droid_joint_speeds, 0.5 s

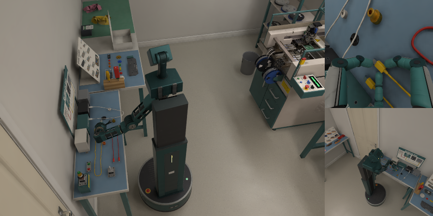R joints -89 36 43 -73 -96 -76, 273 441 868, 57 -10 -82, -80 15 -58, 30, tips 0 -24 137, 19 11 136, -20 12 136. Torso joints 725. Base. Camera -1117 346 2606, 63 -19 -75, -30 -95 -1

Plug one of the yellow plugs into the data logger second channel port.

[0.00, -0.01, 0.02, 0.00, 0.00, -0.01, 0.88, 0.000, 0.013, 0.000, -0.015, -0.007, -0.001, 0.013, -0.006, -0.001, 0.000, 0.000, 0.000, 0.000]
